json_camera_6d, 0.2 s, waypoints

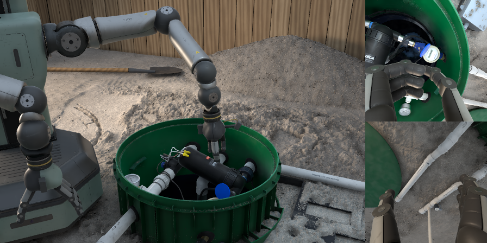R -352 240 1022, 2 90 43, 94 -16 29, 126, tips 0 -75 145, 23 74 147, 0 74 147, -23 74 147. L 122 131 1349, 14 94 32, -12 33 -94, 0, tips 0 0 145, 23 -11 108, 0 -11 108, -23 -11 108. Camera 1007, -2 -90 -43
{"right": {"position": [-0.352, 0.240, 1.022], "rotation": [-0.336, -0.397, 0.854, 0.942, -0.162, 0.295], "gripper": 0.126, "thumb": [0.000, -0.075, 0.145], "index": [0.023, 0.074, 0.147], "middle": [0.000, 0.074, 0.147], "ring": [-0.023, 0.074, 0.147]}, "left": {"position": [0.122, 0.131, 1.349], "rotation": [0.982, -0.094, -0.162, -0.122, 0.333, -0.935], "gripper": 0.000, "thumb": [0.000, 0.000, 0.145], "index": [0.023, -0.011, 0.108], "middle": [0.000, -0.011, 0.108], "ring": [-0.023, -0.011, 0.108]}}

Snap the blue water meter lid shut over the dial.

{"right": {"position": [-0.352, 0.240, 1.022], "rotation": [-0.336, -0.398, 0.854, 0.942, -0.162, 0.295], "gripper": 0.126, "thumb": [0.000, -0.075, 0.145], "index": [0.023, 0.074, 0.147], "middle": [0.000, 0.074, 0.147], "ring": [-0.023, 0.074, 0.147]}, "left": {"position": [0.131, 0.139, 1.359], "rotation": [0.988, -0.128, -0.090, -0.043, 0.326, -0.944], "gripper": 0.000, "thumb": [0.000, 0.000, 0.145], "index": [0.023, -0.011, 0.109], "middle": [0.000, -0.012, 0.109], "ring": [-0.023, -0.011, 0.108]}}
